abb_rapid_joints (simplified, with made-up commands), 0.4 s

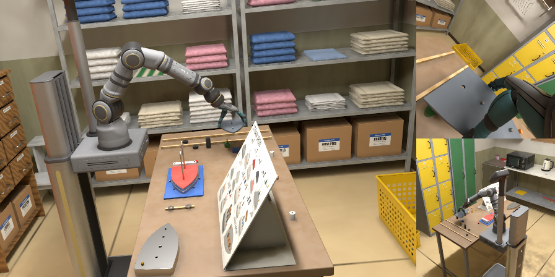R joints 24 29 33 104 -52 19 46, 569 43 125, 1 0 -100, 100 0 1, 81, tips 13 -17 100, 18 94 101, 3 92 104. Torso joints 578. Base. Camera 504 -1649 728, -2 93 -36, 100 -1 -9
MoveAbsJ [23.6,28.6,32.9,104.4,-52.4,19.4,46.0], v10, fine, tool0;
g_MoveTo 80.6;
Set_thumb [12.9,-17.3,100.0];
Set_index [18.2,94.3,101.3];
Set_middle [3.4,92.4,104.0];
Set_torso [577.6];
Set_base [0.0,0.0,0.0];

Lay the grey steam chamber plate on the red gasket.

MoveAbsJ [66.7,16.7,60.8,120.8,-28.3,15.6,12.9], v500, fine, tool0;
Set_thumb [12.4,-9.7,102.5];
Set_index [17.8,87.0,103.9];
Set_middle [3.6,86.9,104.9];
Set_base [0.3,-0.1,0.0];
